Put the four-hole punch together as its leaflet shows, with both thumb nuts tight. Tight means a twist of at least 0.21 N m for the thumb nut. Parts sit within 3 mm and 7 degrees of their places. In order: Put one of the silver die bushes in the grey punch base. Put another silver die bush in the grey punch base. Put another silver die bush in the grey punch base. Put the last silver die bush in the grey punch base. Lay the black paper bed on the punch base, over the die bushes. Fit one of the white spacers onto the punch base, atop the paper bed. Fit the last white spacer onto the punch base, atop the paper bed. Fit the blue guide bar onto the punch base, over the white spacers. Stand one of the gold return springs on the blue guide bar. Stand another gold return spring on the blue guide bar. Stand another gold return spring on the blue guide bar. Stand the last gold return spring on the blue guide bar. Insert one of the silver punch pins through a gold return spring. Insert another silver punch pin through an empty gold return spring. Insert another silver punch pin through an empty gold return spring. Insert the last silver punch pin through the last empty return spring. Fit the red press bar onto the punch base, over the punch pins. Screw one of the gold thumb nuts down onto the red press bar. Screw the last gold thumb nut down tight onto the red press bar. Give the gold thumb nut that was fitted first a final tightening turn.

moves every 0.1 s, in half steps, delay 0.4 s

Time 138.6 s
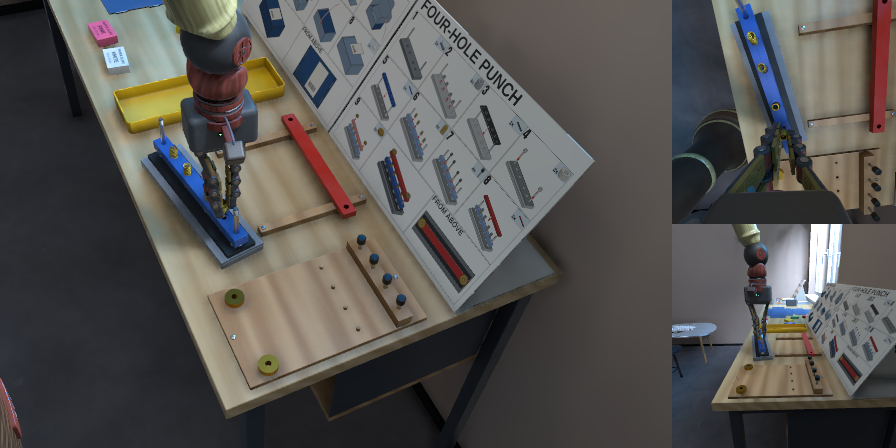C550 R477697425500600500593500537009e450536383

R498504497
R499500498
R499496498
hold
hold
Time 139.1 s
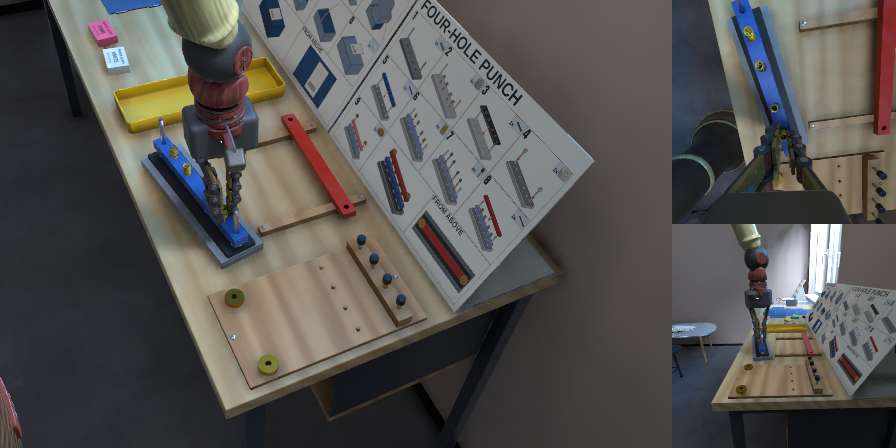C550 R478701425500600500593500537009e451538384

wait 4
R501496497
R502498499
hold
R502500499
R499498498
R496498498
R497498495
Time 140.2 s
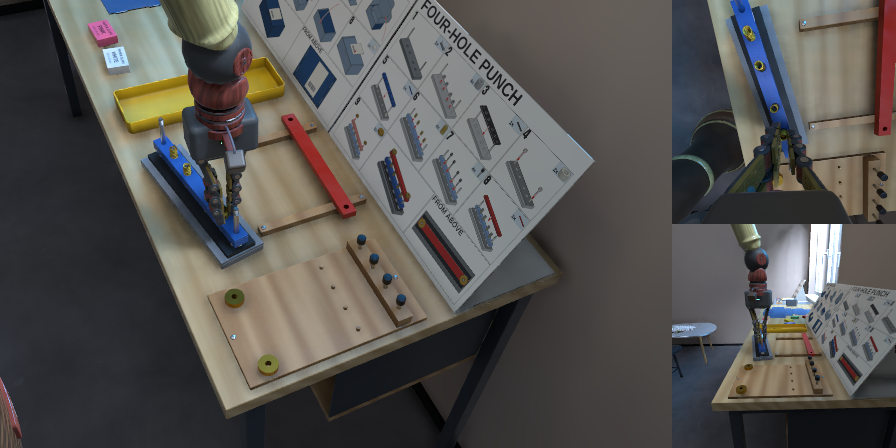C550 R478701425500600500593500537009e451538384

R500500493
R502500496
R502500499
R500498500
R499498498
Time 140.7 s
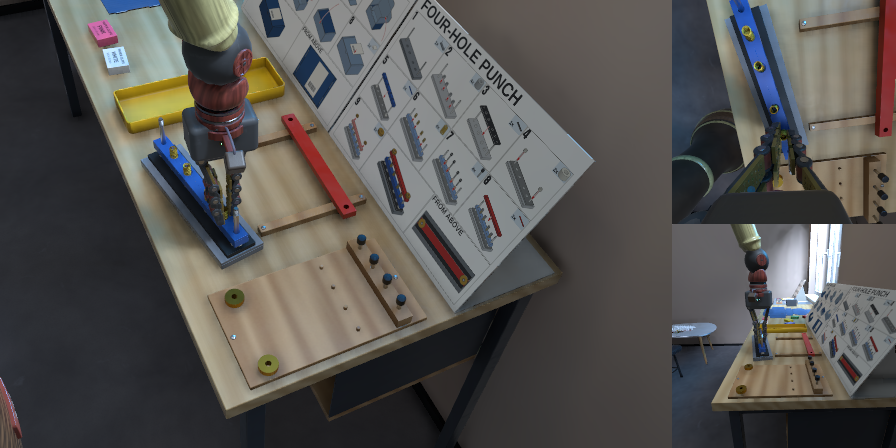C550 R478701425500600500593500537009e451539384

hold
hold
R499496498500500500515
R499496498500500500513
hold
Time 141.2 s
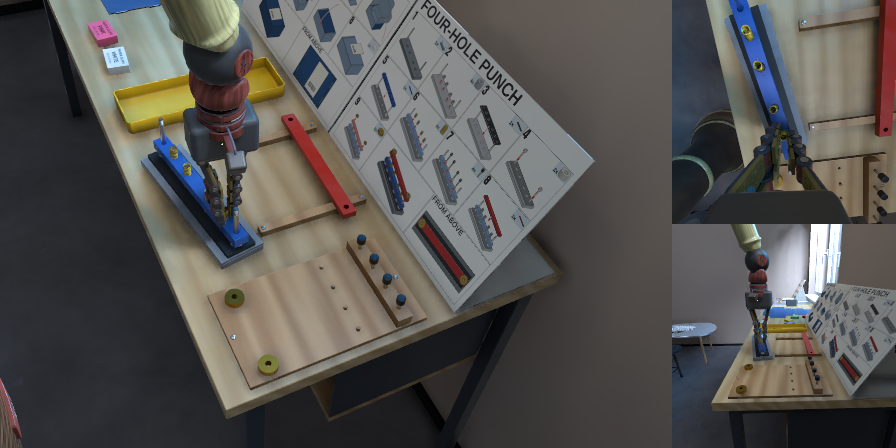C550 R478701425500600500593500537009e451539384

hold
hold
hold
R500488496
R500470496
R501452497
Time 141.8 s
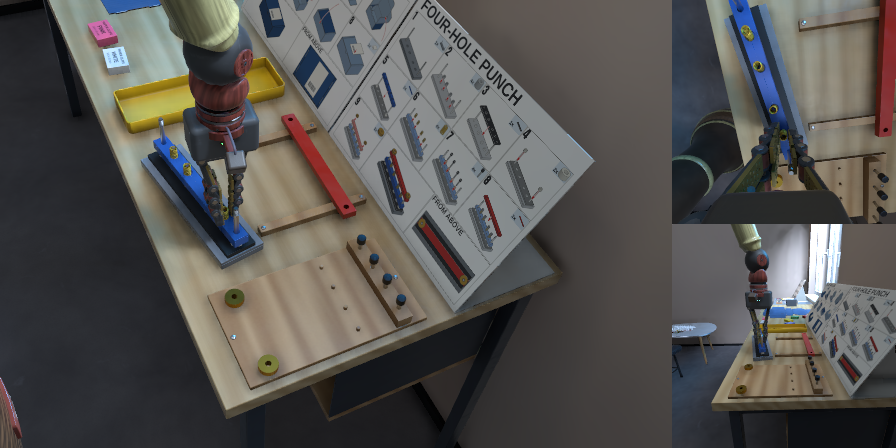C550 R478701425500600500593500537020e451539384

R502436496500498500500
R516436495500496500500
R545450493500492500500
R574472486498490501500
R595486485498488501500
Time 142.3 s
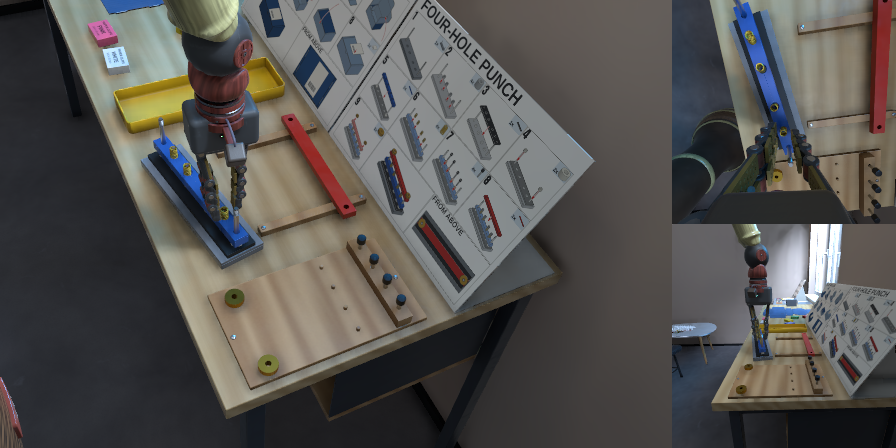C550 R478695425500600500593500537022e450532381

R604494484500486500500
R604496484500486500500
R603498483502486499500
R601504484501486497500
R598514483501488497500
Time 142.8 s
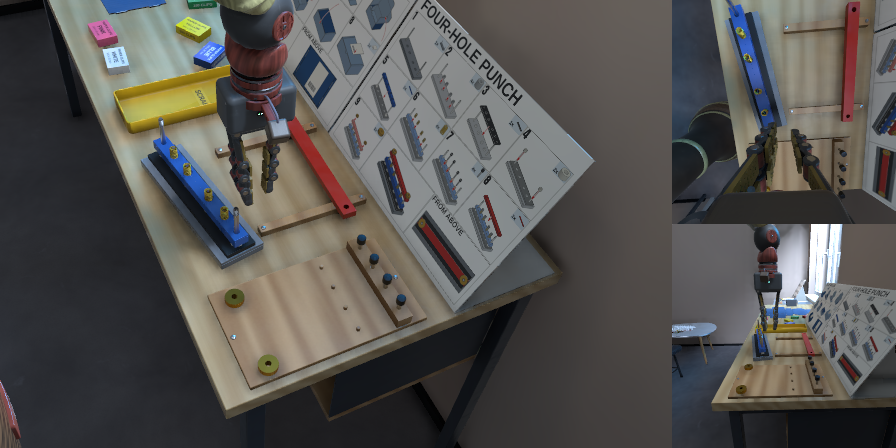C550 R495686423499600500589501545022e459531376

R588530485499488498500
R568542488499488498500
R536546494501492497500
R510536496
R498516497
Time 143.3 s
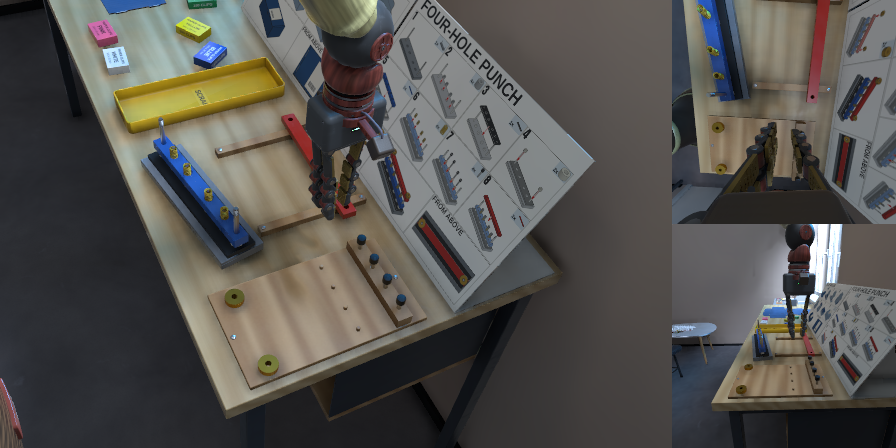C550 R523689420499600500583501556022e473542372

hold
hold
hold
hold
hold
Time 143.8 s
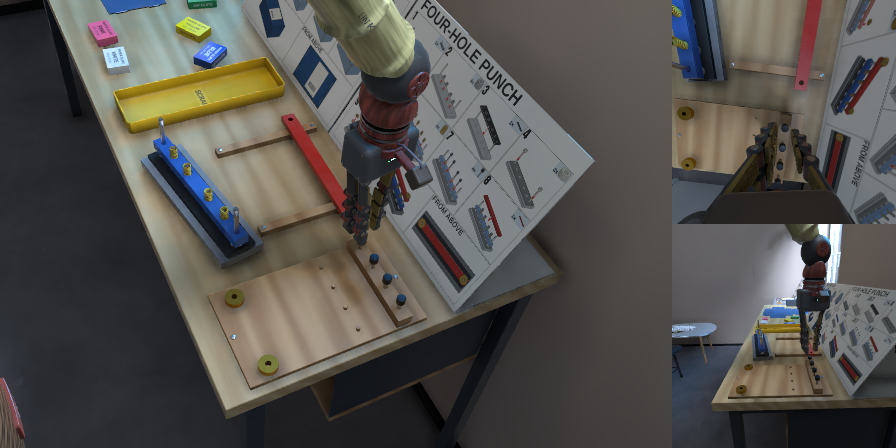C550 R530698419500600500580500560022e477550372

hold
hold
R500512500
R501528502
R498534501
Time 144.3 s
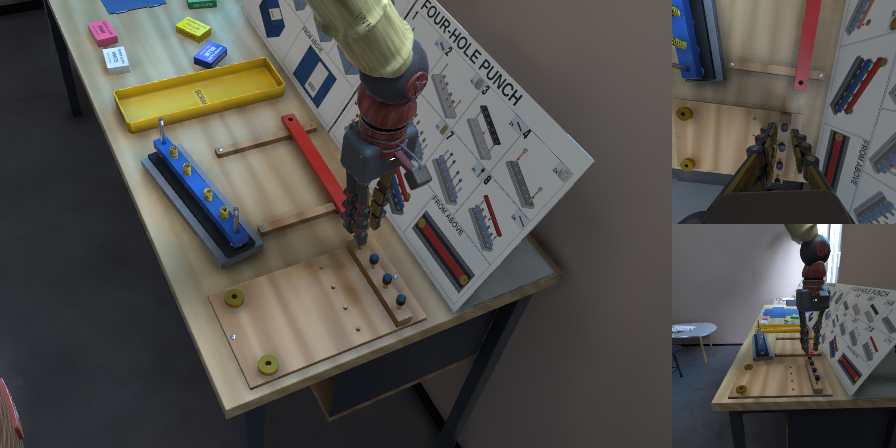C550 R530698419500600500580500560022e477550372

R500524500
R499510498
hold
R498496497
R498496497500498500484
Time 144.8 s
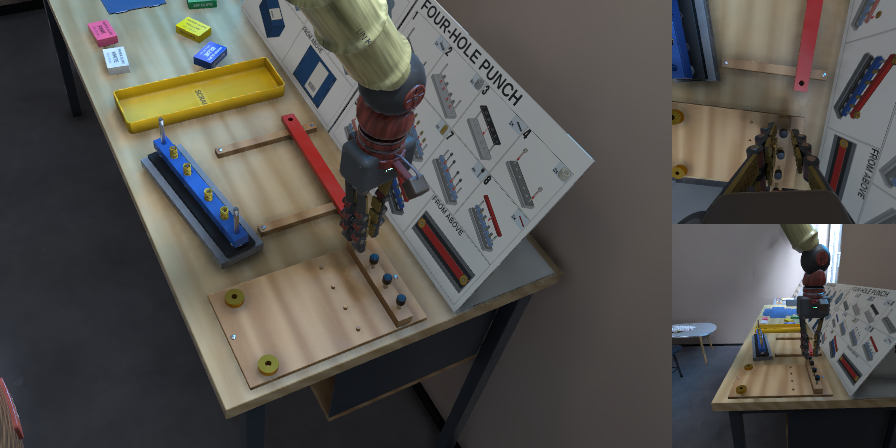C550 R530705419500600500580501560022e478556373

hold
hold
hold
hold
hold
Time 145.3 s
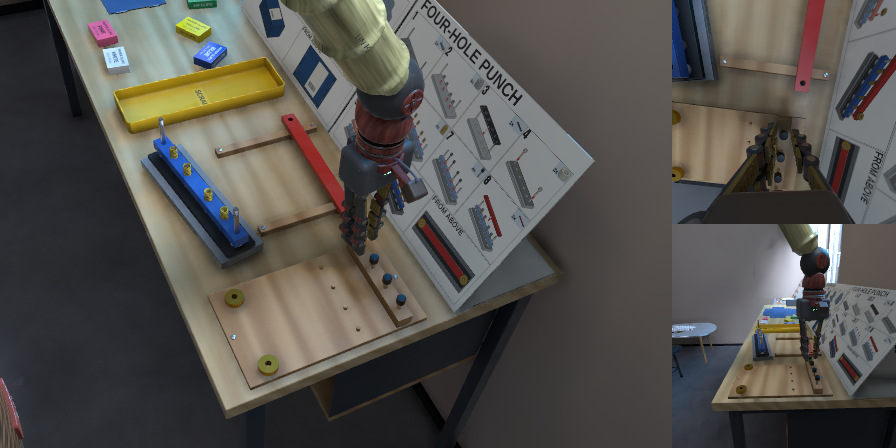C550 R530705419500600500580500560022e478556373

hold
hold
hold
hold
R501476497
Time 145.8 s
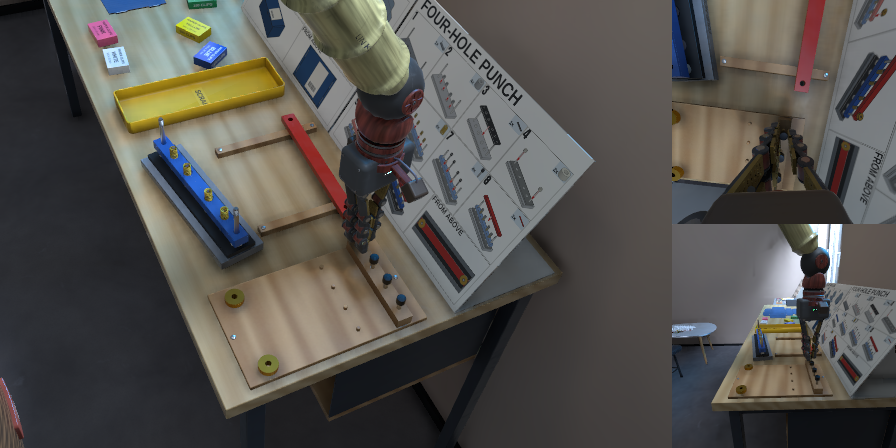C550 R530705419500600500580500560011e478556373

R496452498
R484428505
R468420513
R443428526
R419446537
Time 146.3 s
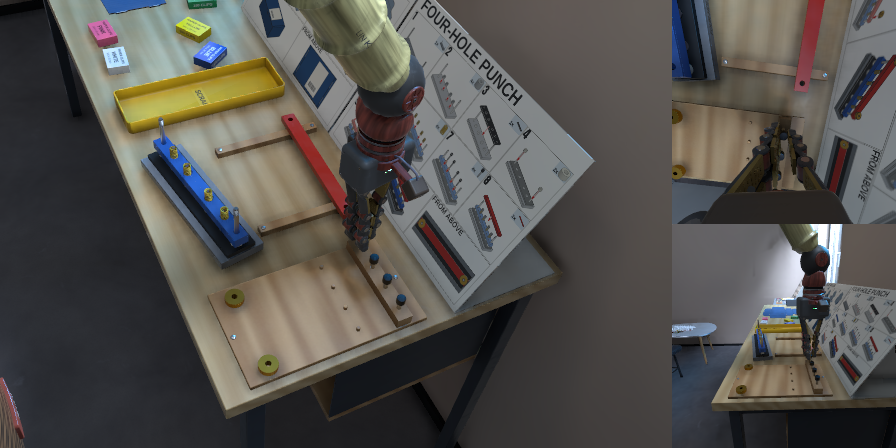C550 R530701419500600500580500560011e477552373

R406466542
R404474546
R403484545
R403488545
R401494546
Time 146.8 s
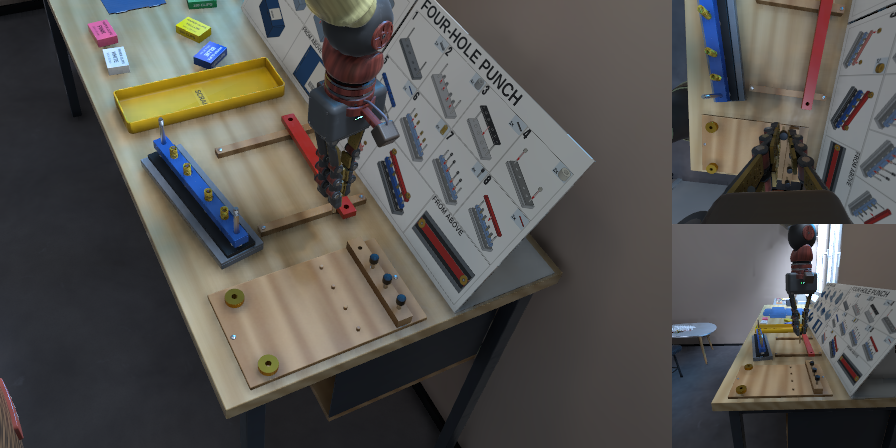C550 R513685427501600500580500560012e466536376

R401494546
R401496546
R401498546
R401500546
R403502545
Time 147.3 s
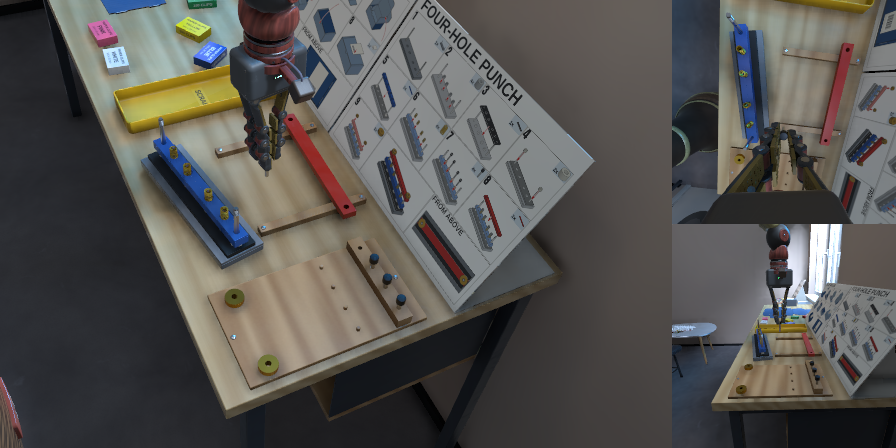C550 R487683440501600499580500560011e451532384

R410504540
R421508536
R448514523
R475518509
R494512501
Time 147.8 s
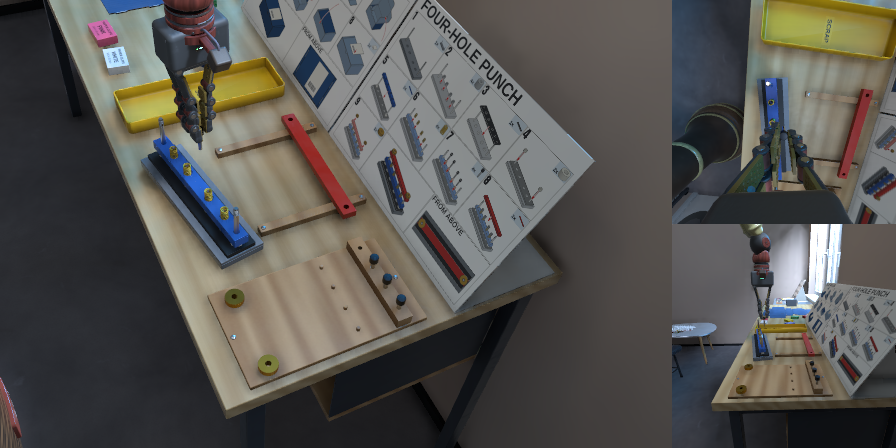C550 R461684453501600499580500560011e436532392

hold
R500496496
hold
hold
hold
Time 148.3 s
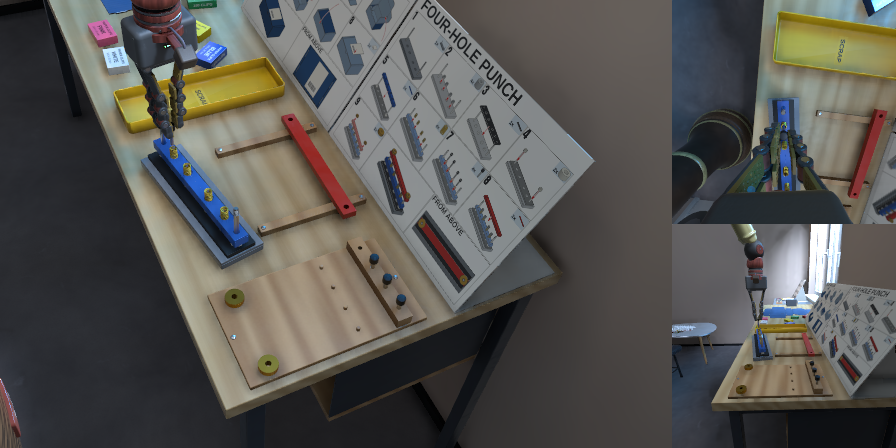C550 R454688457500600500580500560011e432536395

hold
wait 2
R498498497
R501502497
R501506497
R501506497
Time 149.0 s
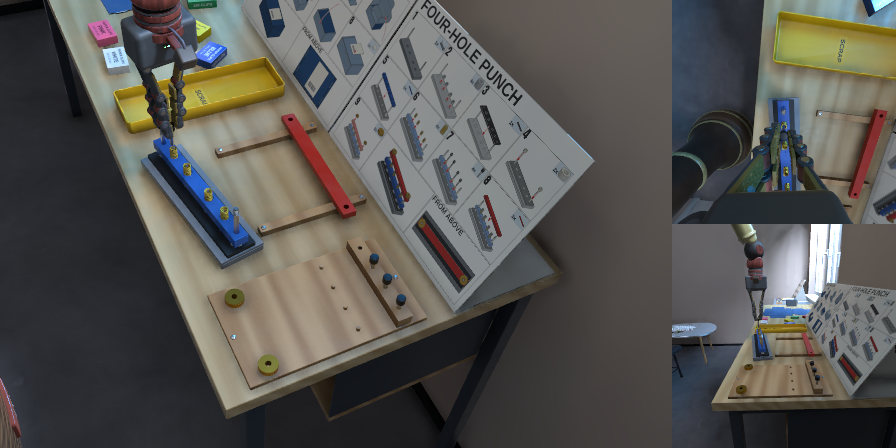C550 R454688456500600500580500560011e432536395

R499506498
R499506498
R498506497
R500506496
R501506497
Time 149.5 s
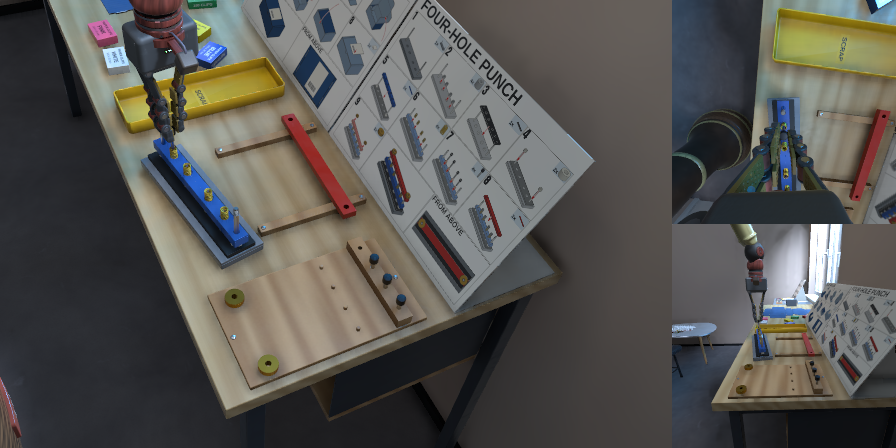C550 R454691456500600499580500560011e433537396

R501506497
R499506498
R499506498
R499504498
R498500497
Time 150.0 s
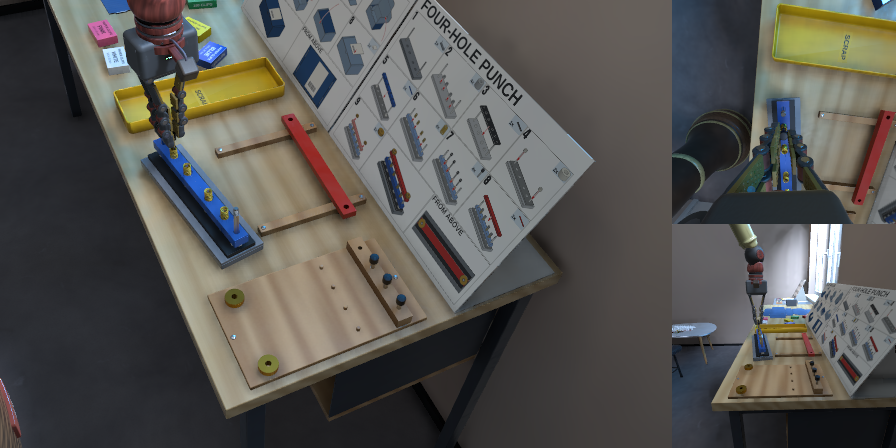C550 R454693456500600499580500560011e433540396

R500500496
hold
R499500498
R499500498
R498502497
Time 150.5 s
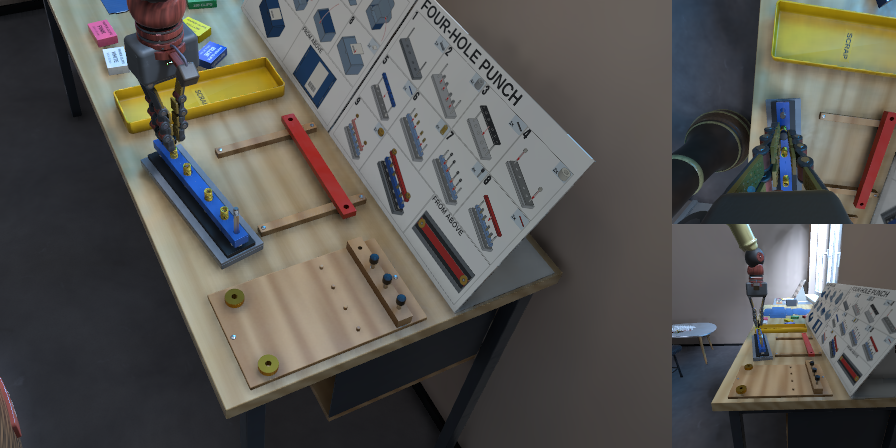C550 R454695456500600500580500560011e433541397

R500502496
R500504496
R501506497
R499506498
R499504498
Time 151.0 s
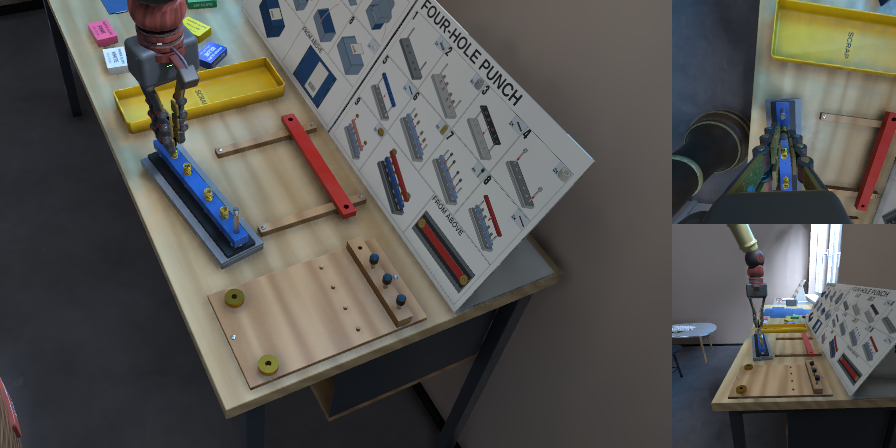C550 R454697456500600499580500560011e433542397

R498496497
hold
hold
hold
hold
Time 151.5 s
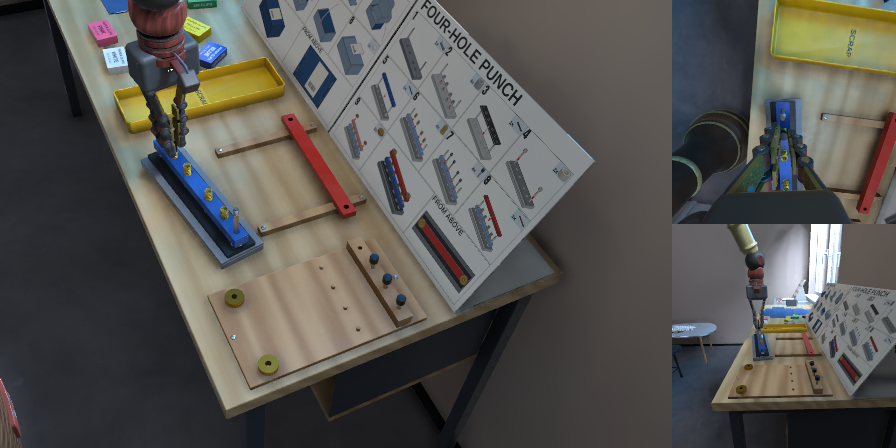C550 R454698456500600499580500560011e433543398

hold
R499496498500500500514
R499496498500500500512
hold
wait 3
R501494497
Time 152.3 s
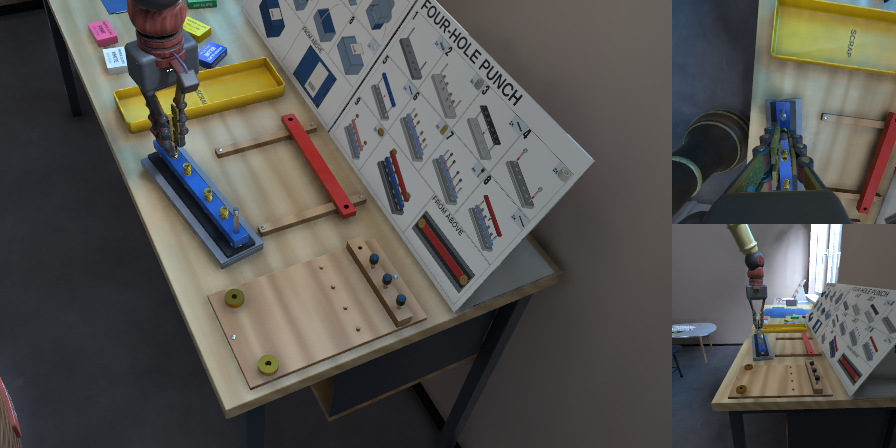C550 R454698456500600499580500560013e433543398

R501480497
R506464494
R526464481
R550474464
R576484452
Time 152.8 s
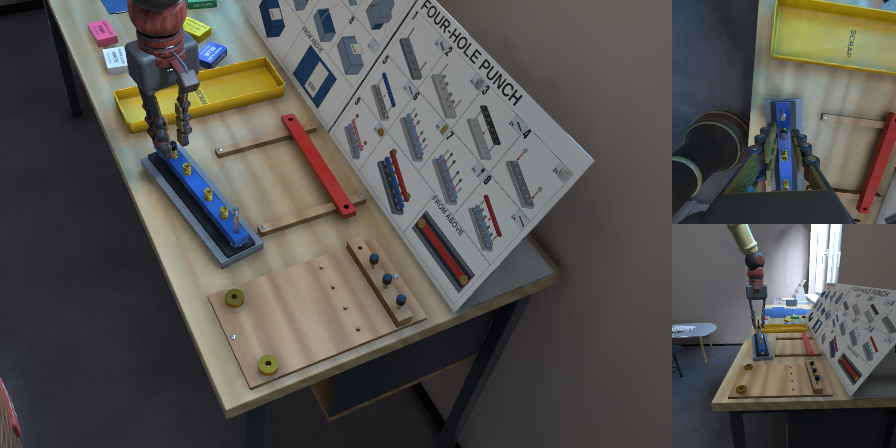C550 R454697456500600499580500560023e433542397

R591490445
R596494442
R596496442
R596496442
R595496440
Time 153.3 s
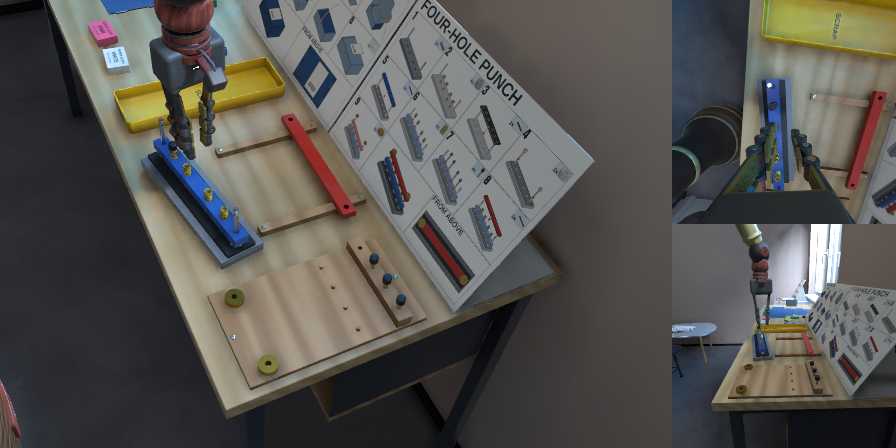C550 R470691447500600500580500560023e442537391

R595496440
R595496440
R596498442
R596498442
R595502440
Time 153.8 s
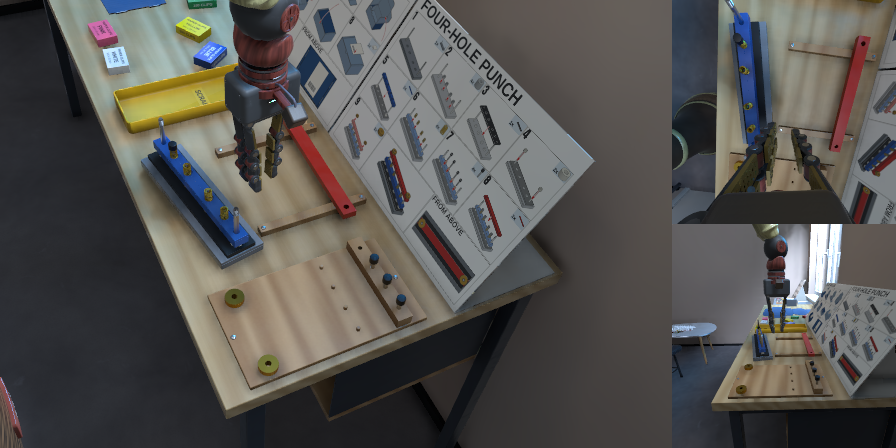C550 R496691432499600500580501560023e458537382

R593502441
R589506446
R580512450
R554520466
R527522483
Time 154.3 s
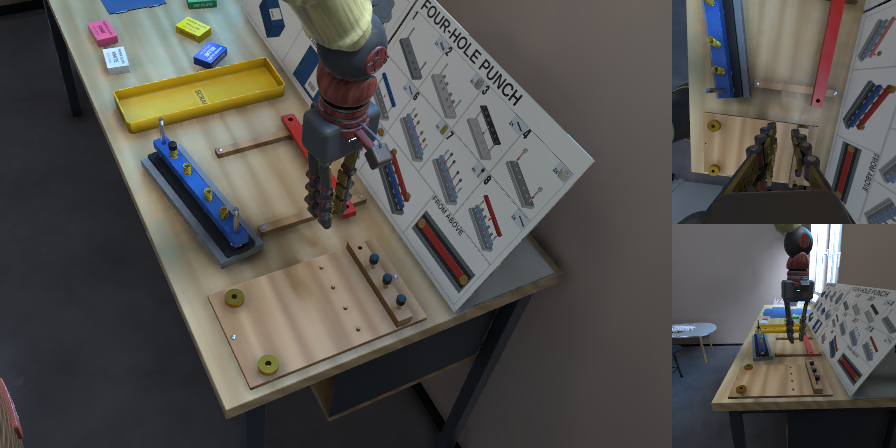C550 R522692417499600500580501560023e473541371

R505516492
hold
hold
hold
hold
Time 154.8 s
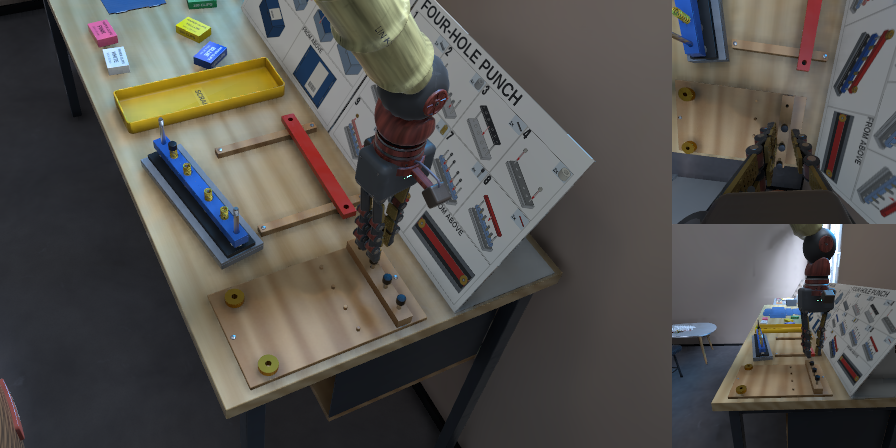C550 R534698410499600500580501560023e480548367

hold
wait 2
R499514498
R502530499
R501534497
R502524499
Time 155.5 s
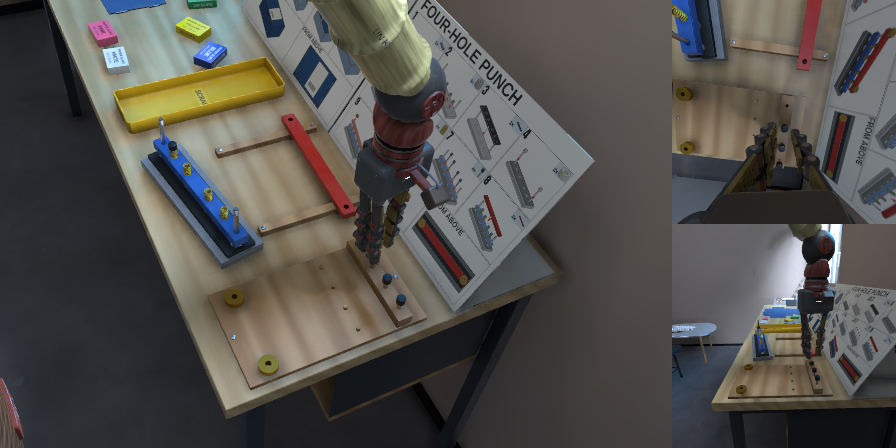C550 R534698410500600499580500560023e480548367

R499512498
hold
hold
R498496497500500500483
hold
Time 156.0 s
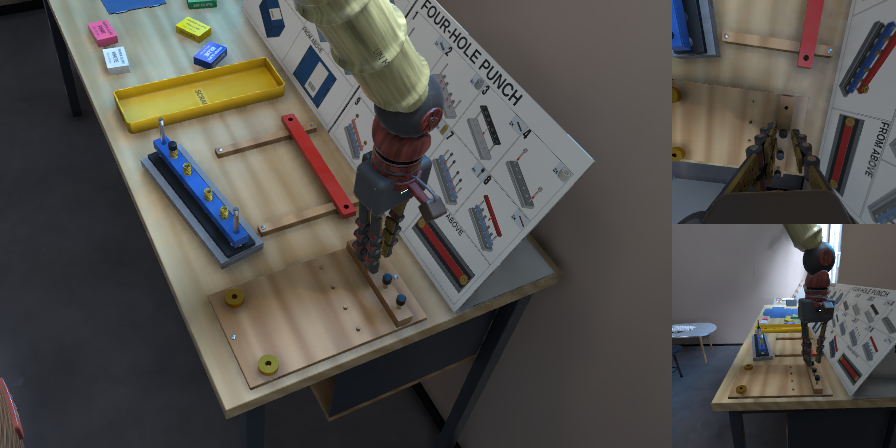C550 R535705410500600499580501560023e481555368

hold
hold
hold
hold
hold
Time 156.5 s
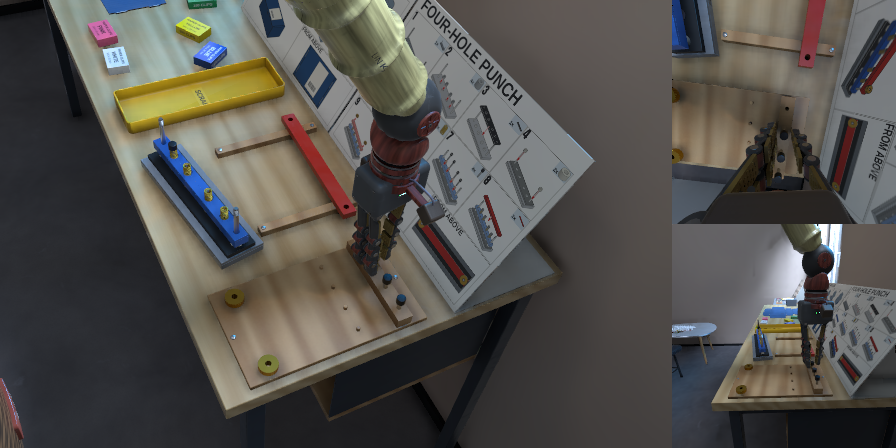C550 R534705410500600499580501560023e481555368

hold
hold
hold
hold
hold
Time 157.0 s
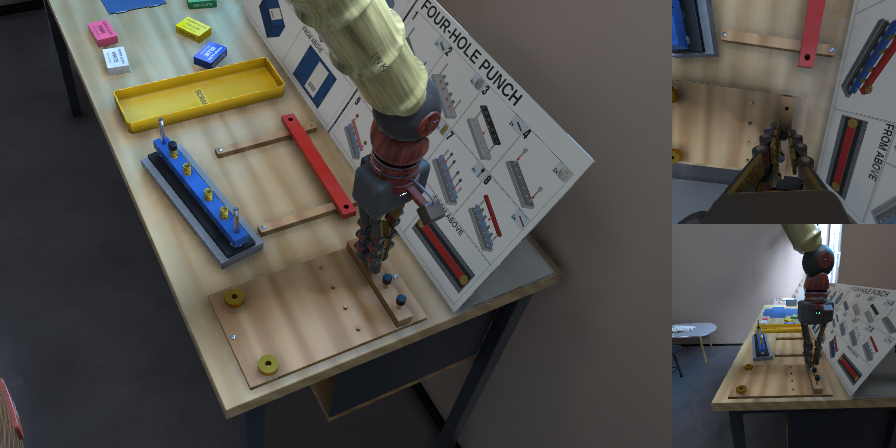C550 R534705410500600499580501560012e481555368

R501474497
R497450499
R486430504
R470424512
R445430525
R424444536
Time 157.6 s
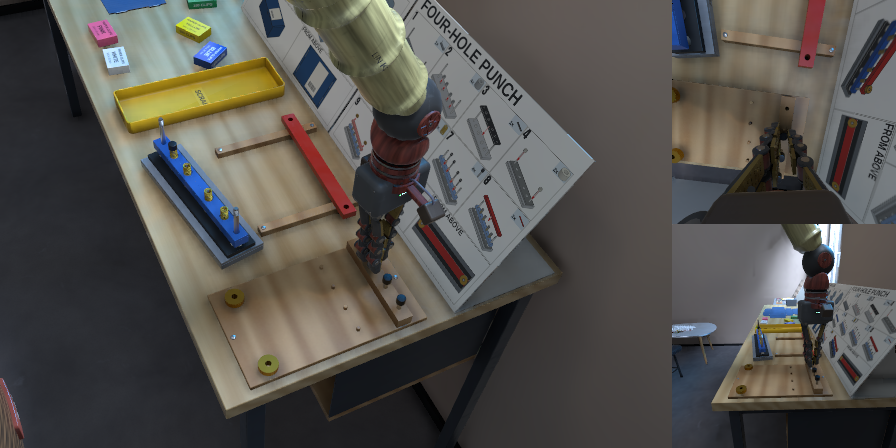C550 R535702410500600500580500560011e480551368

R411462542
R407474544501500502500
R404484546
R404488546
R404492546
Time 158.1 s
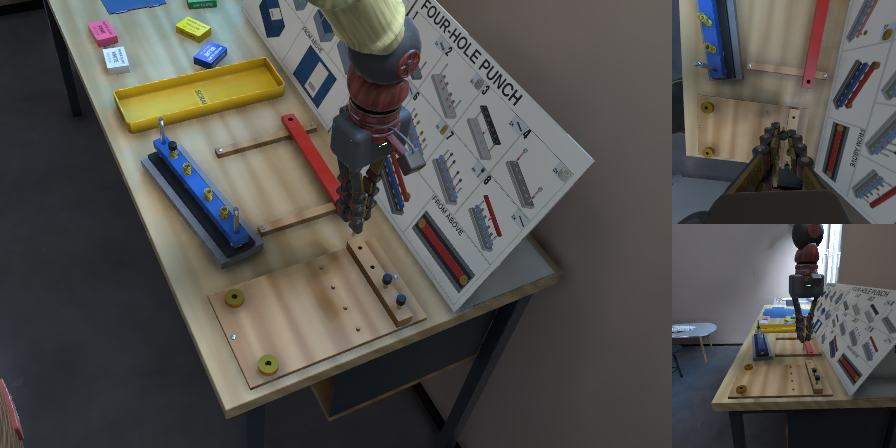C550 R521686417501600500580500560011e469535371

R403496545
R404496546
R404498546
R404498546
R404502543
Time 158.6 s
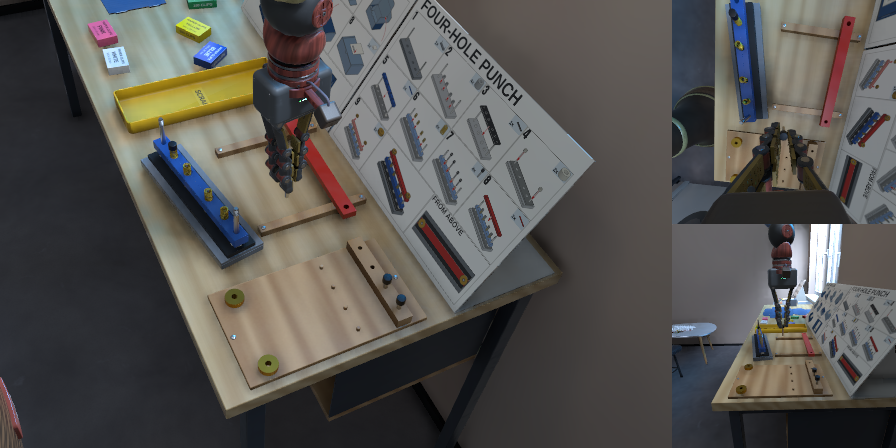C550 R496683430501600500580500560011e455530379

R412504541
R425508535
R450516522
R476520510
R493512500
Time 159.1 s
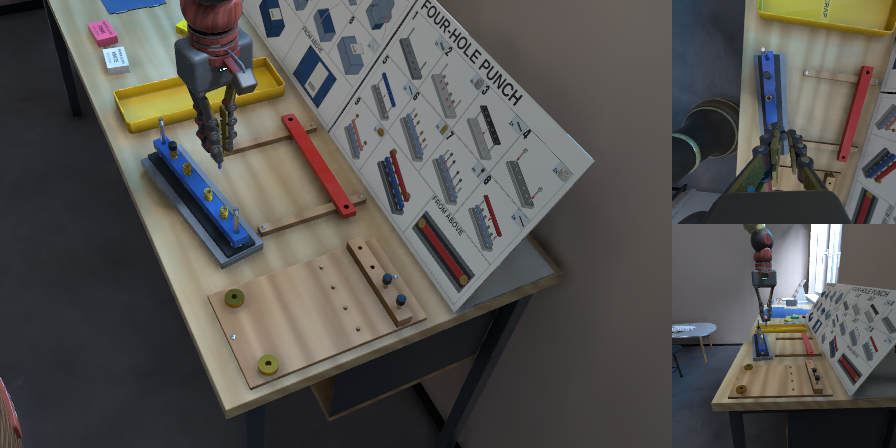C550 R470684443501600500580500560011e440530388

hold
hold
hold
hold
hold
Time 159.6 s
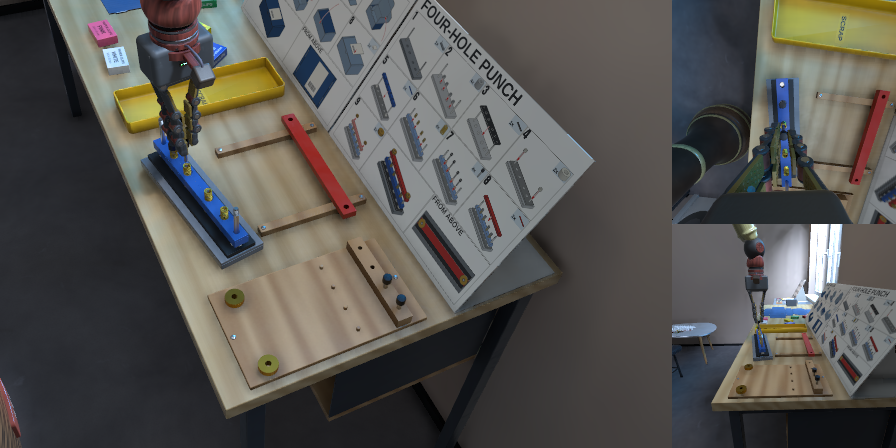C550 R461688447500600500580500560011e437533391

hold
hold
R501498497
R501502497
R501506497
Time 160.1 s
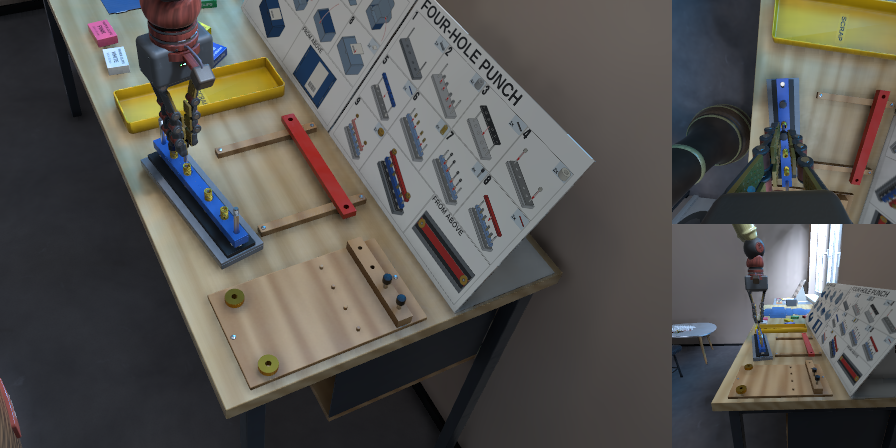C550 R461688447500600500580500560011e437533391

R501508497
R501508497
R500506496
R498506497
R499506498
R499506498
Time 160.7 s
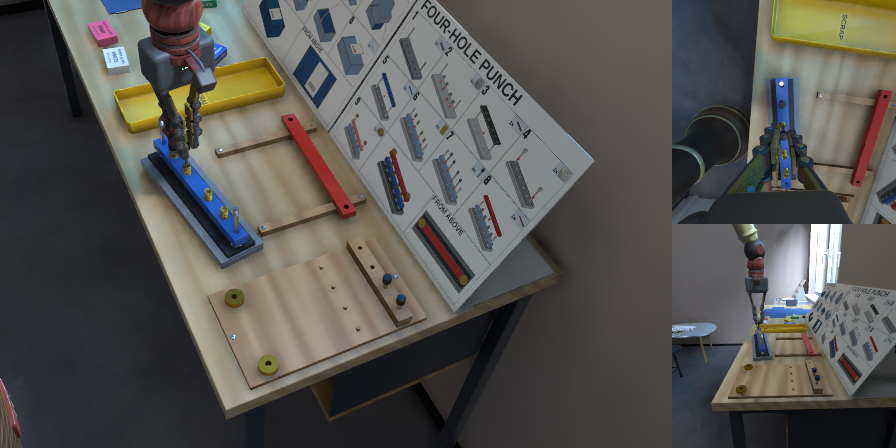C550 R461690447500600500580500560011e437535392

R501506497
R501506497
R498506497
R498504497
R498502497
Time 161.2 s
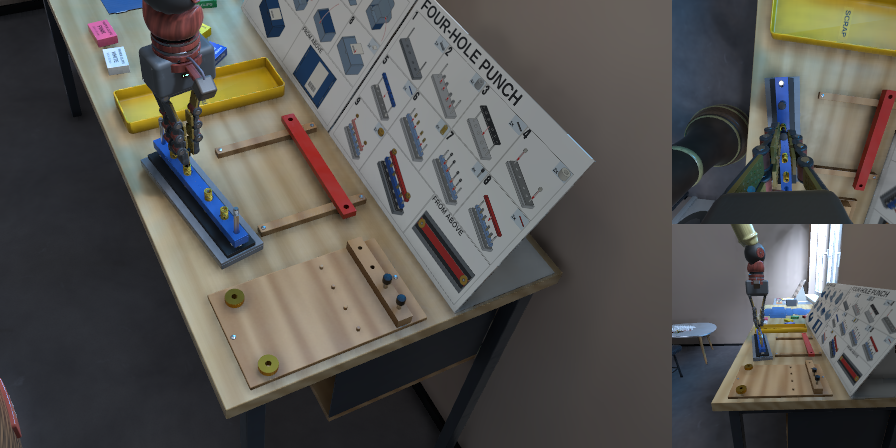C550 R461693447500600500580500560011e438537392

R501500497
R501500497
R499500498
R499500498
R499500498
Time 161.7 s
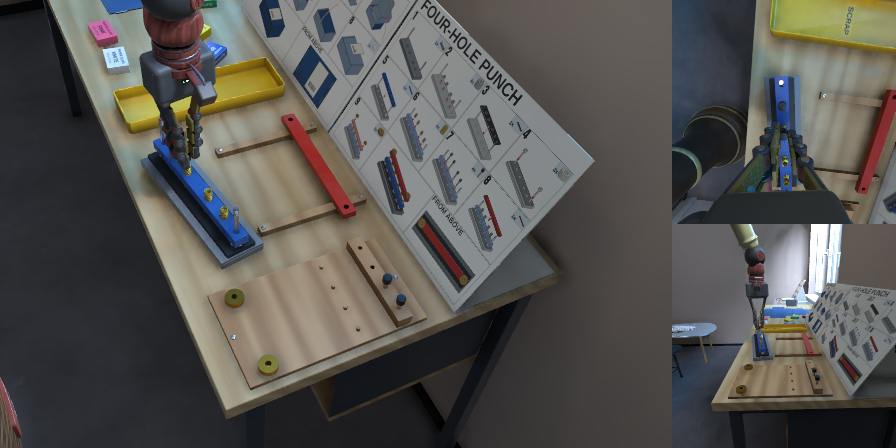C550 R461695447500600500580500560011e438538393

R500502496
R500504496
R499506498
R499506498
R499504498
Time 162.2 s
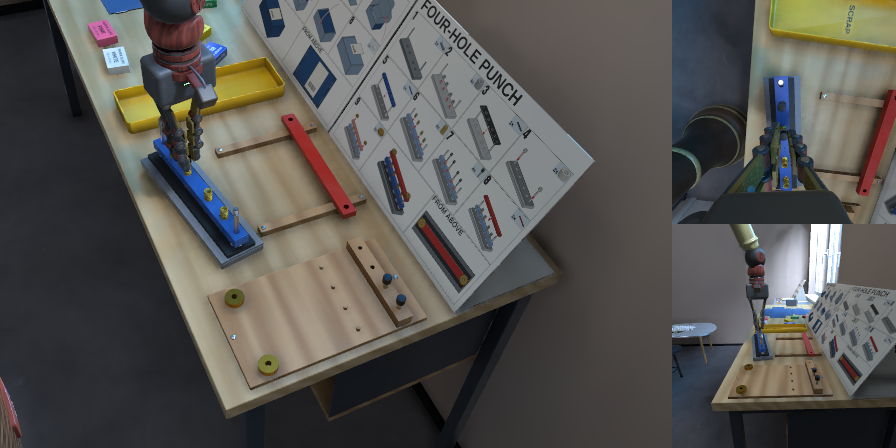C550 R461696447500600500580500560011e438539393

R501502497
R498496497
hold
hold
R501496497
